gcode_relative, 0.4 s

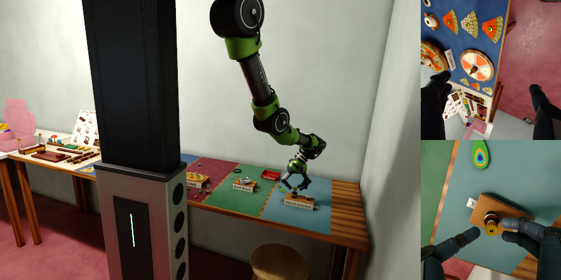R 471 -417 874, 0 0 -100, 46 -89 0, 31, tips 0 -24 130, 12 23 131, -12 23 131. L 282 427 1048, 33 34 -88, -94 6 -33, 126, tips 0 75 145, 12 -74 147, -12 -74 147. Base. Camera -689 -454 1441, 89 36 -29, 38 -93 0

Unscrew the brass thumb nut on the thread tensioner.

T1 G91 G1 X0.7 Y-0.5 Z-2.7 A0.0 B0.0 C-27.7 S31.1
